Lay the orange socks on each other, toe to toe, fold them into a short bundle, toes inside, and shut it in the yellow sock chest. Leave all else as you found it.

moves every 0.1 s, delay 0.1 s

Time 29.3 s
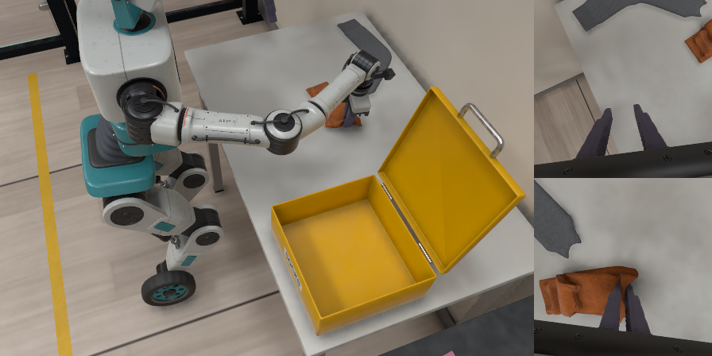C553 R559769505498598517514517402006e507706440 L504743599521598501506500400042e422678631

hold
hold
R500502500499500500497
R500502500499500500504
hold
R499502500500500500500
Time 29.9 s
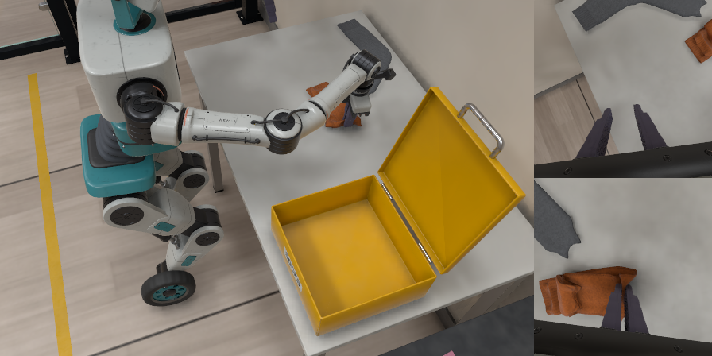C553 R559769505498598517514517402006e507706441 L504742599521598501506500400042e422678631

hold
R500502500
hold
hold
R498487504500499500500
R496472508499497499500
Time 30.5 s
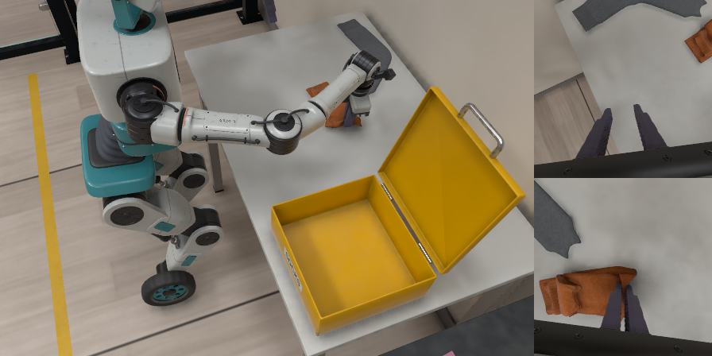C553 R559768505498598517514518403006e507705440 L504743599521598501506500400042e422678631

R492465515498494498500
R489466522498490497500
R487471527498486495500
R484477531497483494500
R483485534497482494500
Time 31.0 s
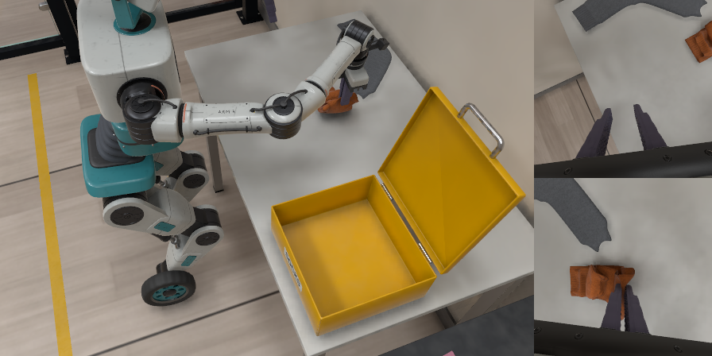C553 R553751516501599514532513406006e507696449 L504743599521598501506500400042e422678631

R482492536497481494500
R482502536497481494500
R483511535497481494500
R486521529498485495500
R490527522499491496500
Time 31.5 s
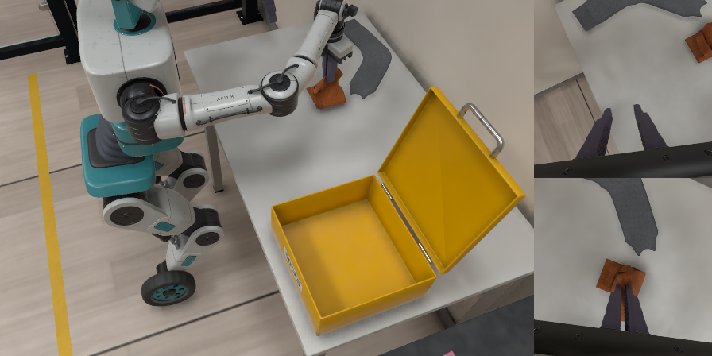C553 R544751535508599509564502423006e505696463 L504743599521598501506500400042e422678631

R493526513500495498500
R497521506
R499513502
hold
R500500500
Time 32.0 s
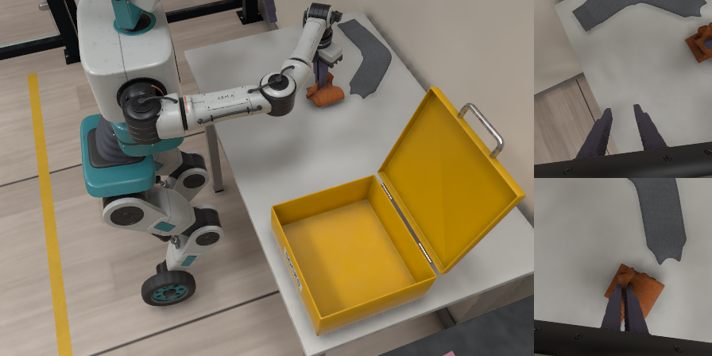C553 R541762540510599509569500427006e505700465 L504743599521598501506500400042e422678631

hold
R500500500
R500500500500500500524
hold
R500499500
R500498500
R500496500
R500486500
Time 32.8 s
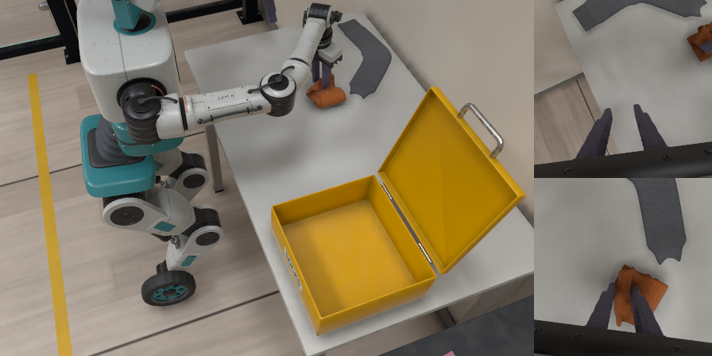C553 R541761540510599509569500427030e505700465 L504743599521598501506500400042e422678631

R500477500
R500483500
R500494500
hold
hold
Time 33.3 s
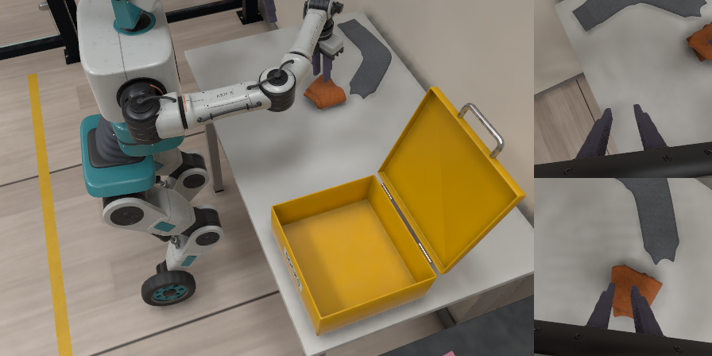C553 R541754540510599510569500427030e504696465 L504743599521598501506500400042e422678631

hold
R502498495500508500540
R505494491500516500540
R506492490500519500540
R505493491500518500540
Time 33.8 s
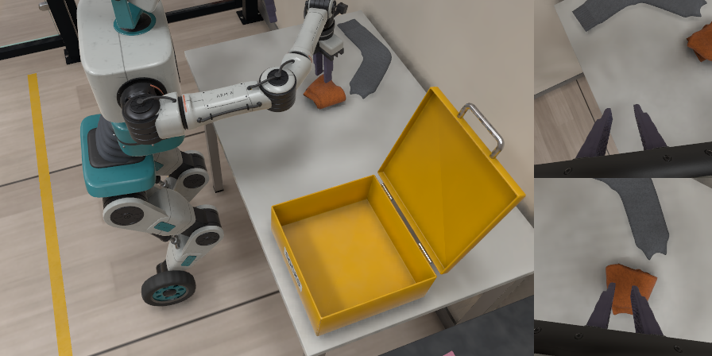C553 R543752537512599507553500415038e505695464 L504743599521598501506500400042e422678631

R503496494500511500540
R501499497500504500540
R500500500500500500540
R500500500500499500540
R499500500500500500540
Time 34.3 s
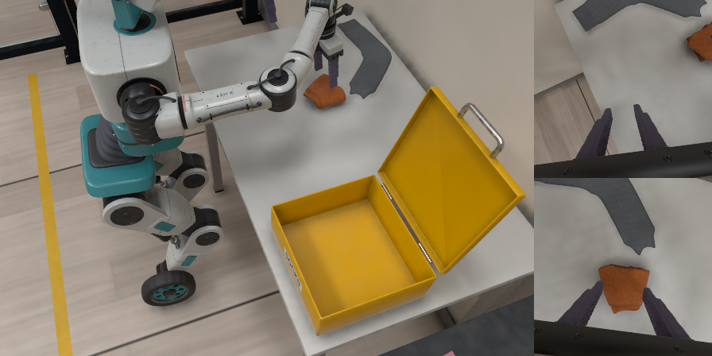C553 R544751536513599506545500411098e505694463 L504743599521598501506500400042e422678631

R500500500500500500530
hold
hold
hold
R501516498500492500500
R501531495500485500500
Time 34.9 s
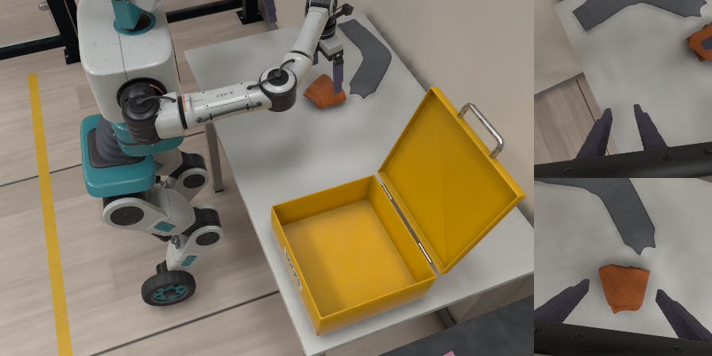C553 R544752536513599507546500411128e505696462 L504743599521598501506500400042e422678631

R501534495500489501500
R501529498500496500500
R500523500500499500500
R500517500
R500508500
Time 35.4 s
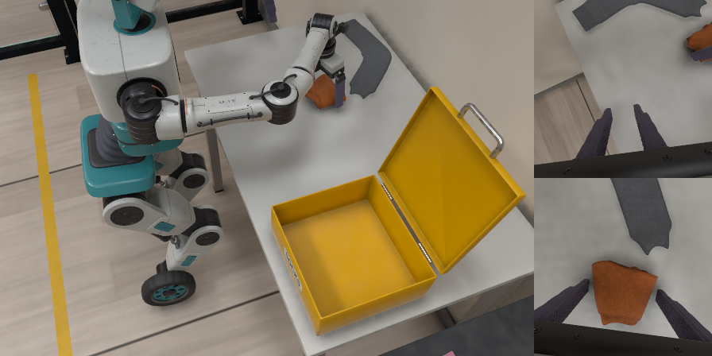C553 R544768534511599508558500418128e506703460 L504743599521598501506500400042e422678631

hold
R500500500
hold
R500500500500500500460
R500500500500500500460
R500500500500500500460
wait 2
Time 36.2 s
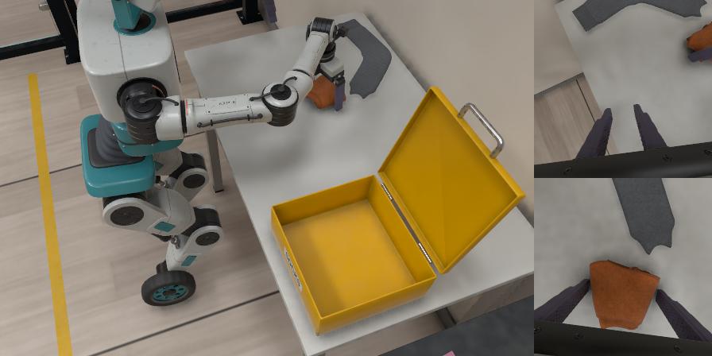C553 R544769534511599508558500418117e506704460 L504743599521598501506500400042e422678631

R500500500500500500460
R500500500500500500490
R500500500500500500490
R500500500500500500490
R500500500500500500490
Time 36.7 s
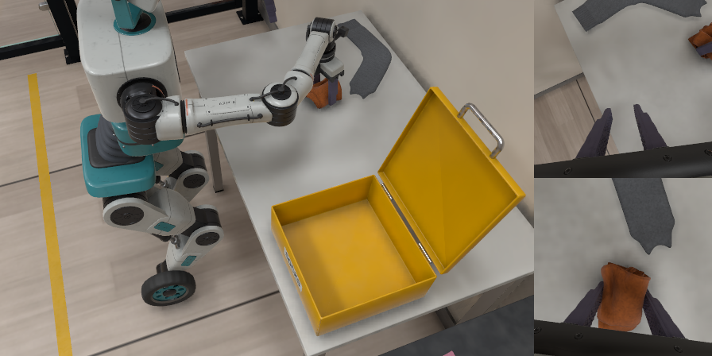C553 R544769534511599508558500418067e506704460 L504743599521598501506500400042e422678631

R500500500500500500490
R500500500500500500490
R500500500500500500490
R500500500500500500490
R500500500500500500490
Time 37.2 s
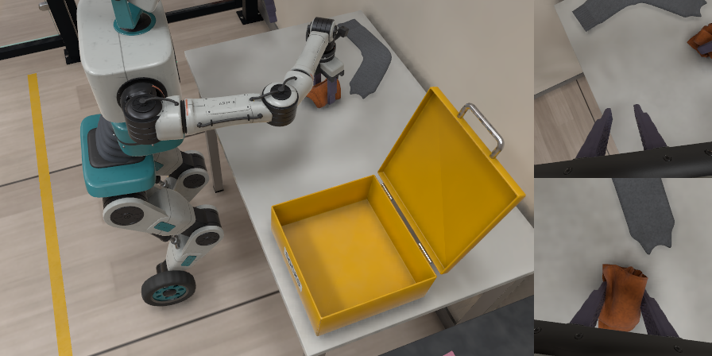C553 R544769534511599508558500418062e506704460 L504743599521598501506500400042e422678631

R500500500500500500490
R500501500500500500490
R500501500500500500490
R500501500500500500490
R500500500500500500490
R500500500500500500490
